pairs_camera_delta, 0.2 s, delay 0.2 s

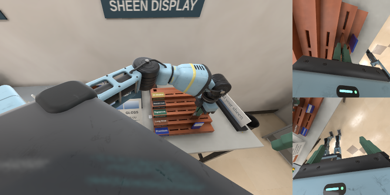R 362 136 207, 0 68 74, 84 40 -37, 110. L 295 89 558, -1 68 73, 8 73 -68, 5. Base. Head 33 47. Camera 588, 0 -68 -73

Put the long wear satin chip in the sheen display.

R: position x=+0 y=+0 z=+0 | L: position x=+0 y=+6 z=+7 grip=-5 | base forward=+0 left=+0 turn_left=+0.0
